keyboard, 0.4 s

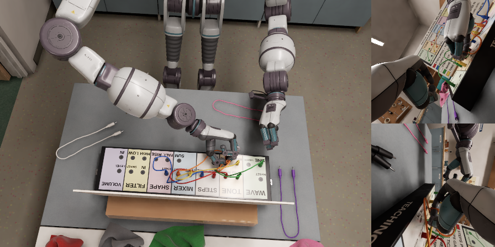R 184 1111 370, 30 57 -76, 94 -8 32, 0, tips 24 43 133, 27 68 136, 9 55 79. L 341 1066 412, 21 57 -79, 44 67 60, 0, tips 24 -46 133, 27 -71 135, 9 -54 93. Base. Camera 1194, 2 90 43, 100 -3 0

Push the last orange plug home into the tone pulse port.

R> a2 r6 w1 thumb -1 2 0 index 0 -2 -1
